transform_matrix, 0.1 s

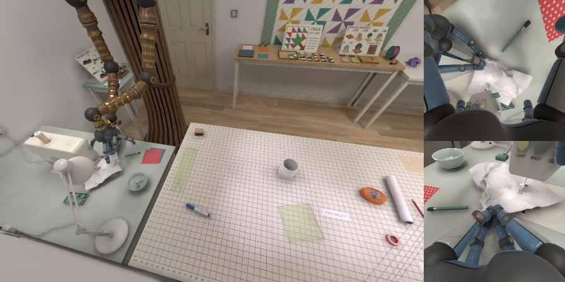R 657 -24 829, 83 39 -41, 4 -76 -65, 0, tips 0 -9 183, 12 -1 184, -2 8 183, -14 1 182. L 661 37 919, 2 -5 -100, -36 93 -5, 195, tips 0 137 159, 138 0 162, 0 -139 162, -138 0 162. Base. Camera 1219 893 1811, -63 -17 -76, -23 97 -4
right matrix: 0.562 0.039 0.826 0.657 -0.519 -0.761 0.389 -0.024 0.644 -0.648 -0.407 0.829; gripper: 0.000; thumb: 0.000 -0.009 0.183; index: 0.012 -0.001 0.184; middle: -0.002 0.008 0.183; ring: -0.014 0.001 0.182
left matrix: -0.932 -0.362 0.021 0.661 -0.362 0.931 -0.049 0.037 -0.001 -0.054 -0.999 0.919; gripper: 0.195; thumb: 0.000 0.137 0.159; index: 0.138 0.000 0.162; middle: 0.000 -0.139 0.162; ring: -0.138 0.000 0.162
base: 0.000 0.000 0.000

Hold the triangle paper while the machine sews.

right matrix: 0.559 0.033 0.828 0.658 -0.523 -0.761 0.384 -0.023 0.643 -0.648 -0.408 0.830; thumb: 0.000 0.006 0.175; index: -0.011 0.000 0.173; middle: 0.000 -0.013 0.172; ring: 0.005 0.000 0.171
left thumb: 0.000 0.137 0.158; index: 0.139 0.000 0.161
